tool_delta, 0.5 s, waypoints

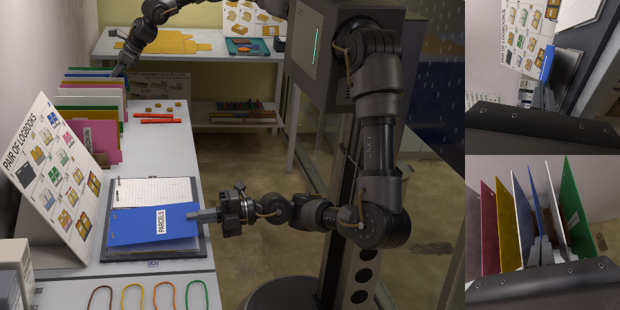R -406 621 1790, -57 82 -7, -13 0 99, 1. L -66 714 1047, -99 9 -14, 9 100 1, 0. Base. Camera 1616, 2 46 89, 100 -5 0

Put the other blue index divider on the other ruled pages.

R500500500500500500499 L501511501500500500499 B500500500
